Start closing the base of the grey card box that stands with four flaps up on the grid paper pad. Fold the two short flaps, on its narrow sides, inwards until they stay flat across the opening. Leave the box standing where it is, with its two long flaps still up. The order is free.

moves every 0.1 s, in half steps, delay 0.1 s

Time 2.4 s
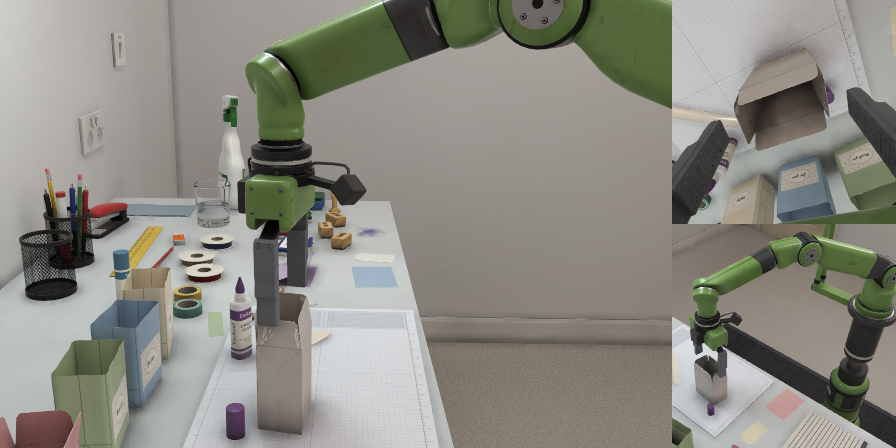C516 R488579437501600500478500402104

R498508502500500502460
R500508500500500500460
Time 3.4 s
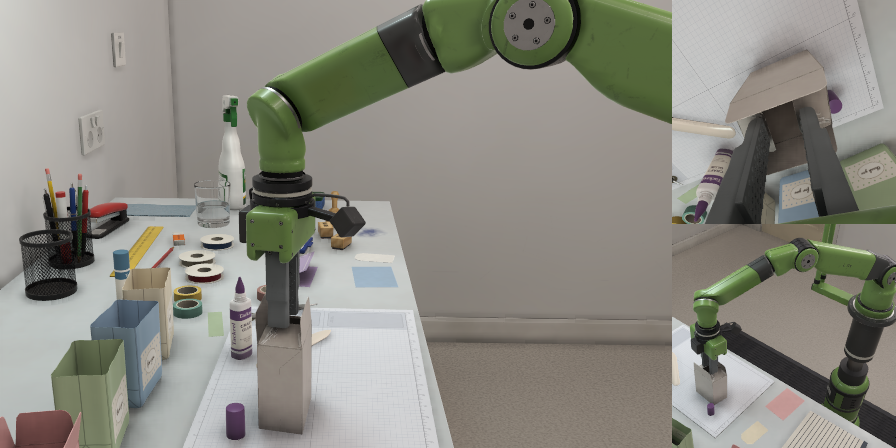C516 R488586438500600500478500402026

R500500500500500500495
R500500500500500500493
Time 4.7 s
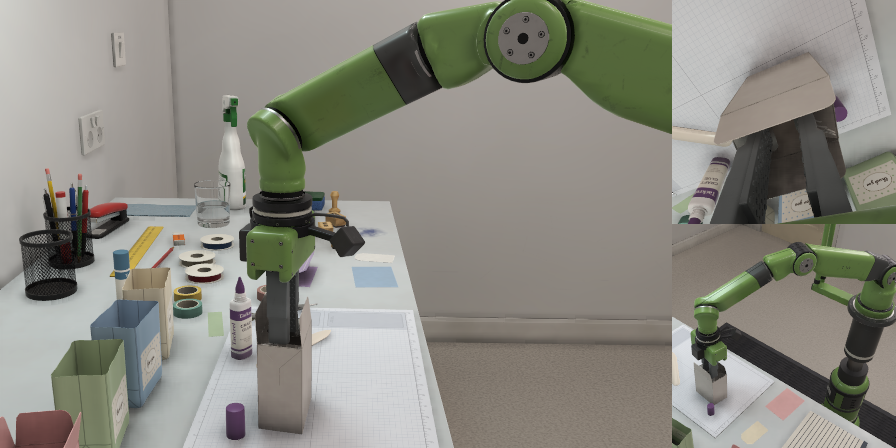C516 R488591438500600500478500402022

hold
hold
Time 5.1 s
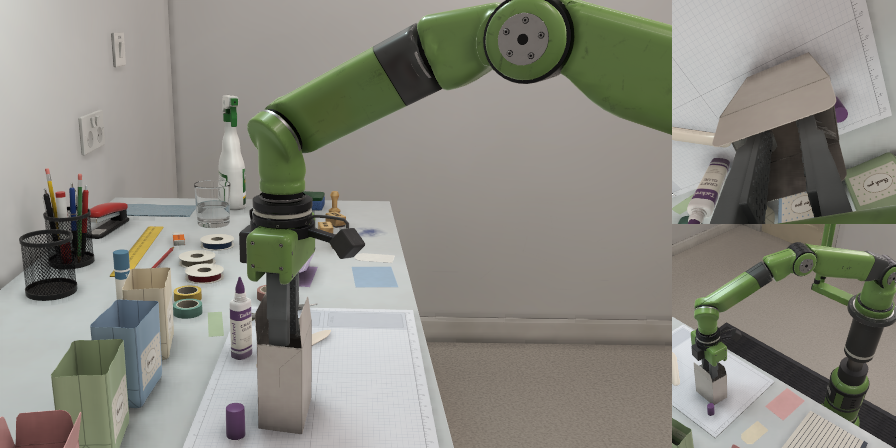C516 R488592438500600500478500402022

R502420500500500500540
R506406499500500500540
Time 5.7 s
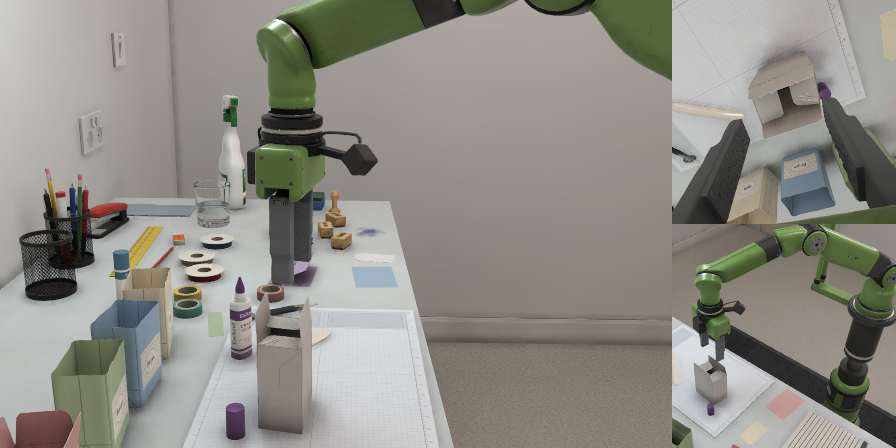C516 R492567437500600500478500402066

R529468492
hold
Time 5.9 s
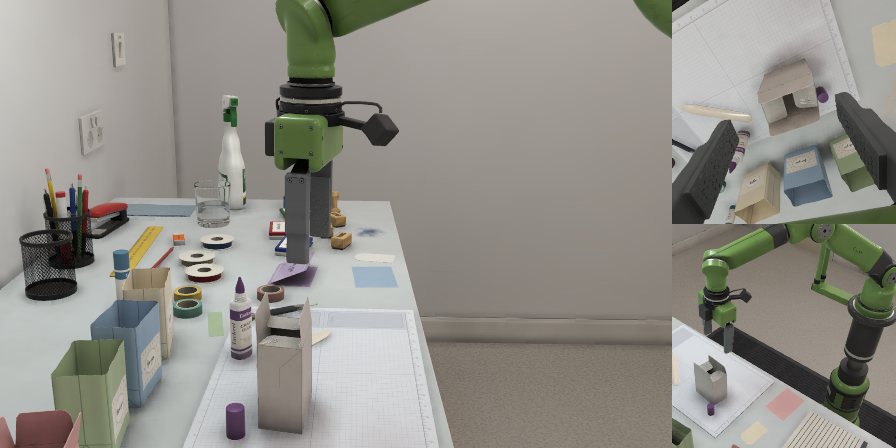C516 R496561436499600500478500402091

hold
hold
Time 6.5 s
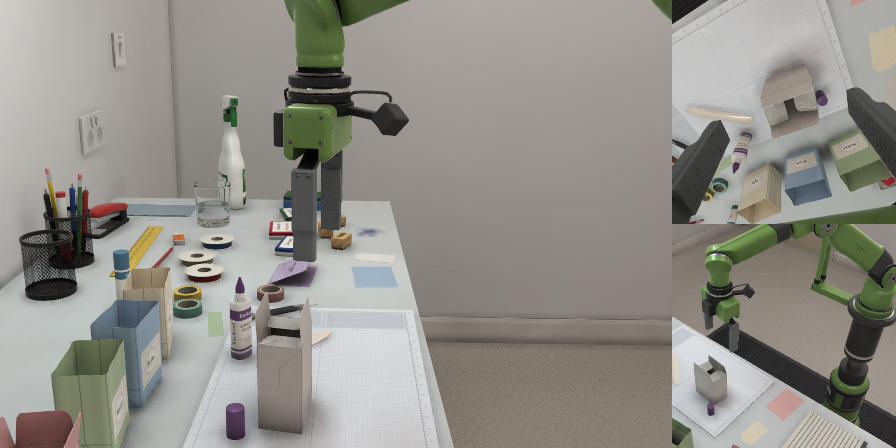C516 R498559435500600500478500402104

hold
hold
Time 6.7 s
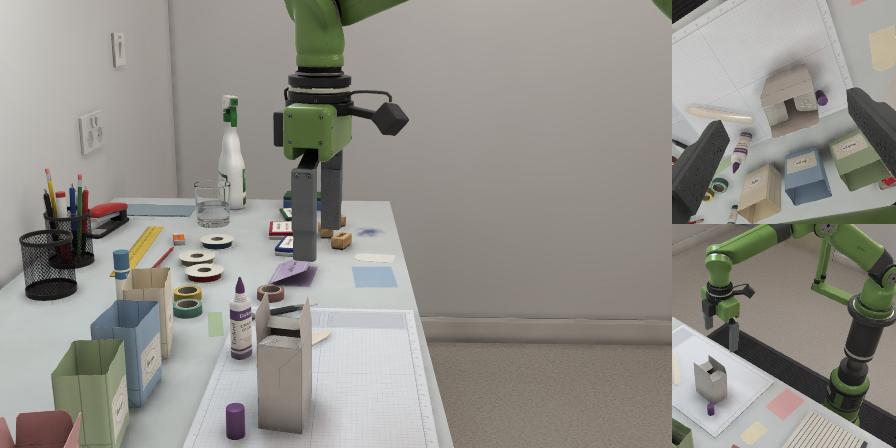C516 R498559436500600500478500402104

hold
hold
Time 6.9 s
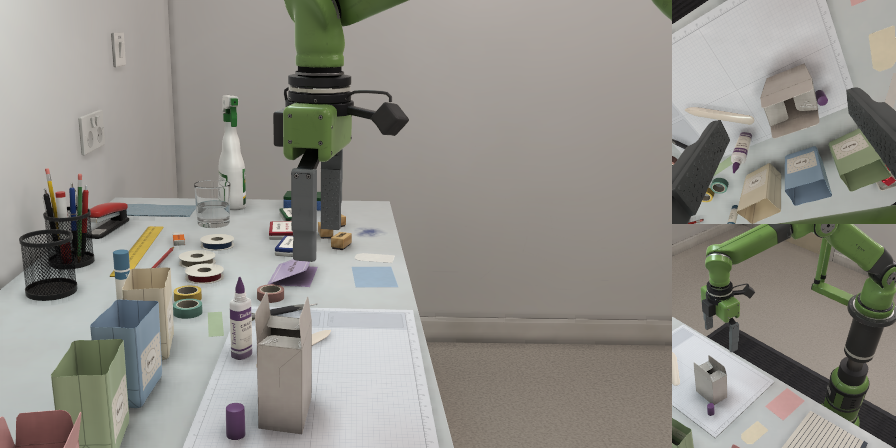C516 R498559436500600500478500402104

done
